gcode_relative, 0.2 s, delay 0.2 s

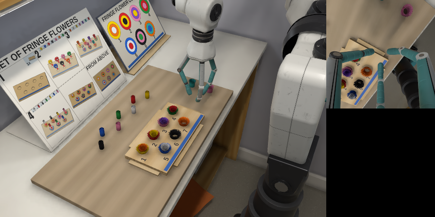R 338 -150 91, 0 1 -100, -100 -5 0, 34, tips 0 -23 200, 20 12 200, -20 12 200. Base. Camera 10 626 756, 38 -65 -66, -86 -51 0

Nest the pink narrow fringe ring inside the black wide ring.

G91 G1 X0.9 Y-36.8 Z-9.8 A0.0 B0.0 C0.0 S34.3
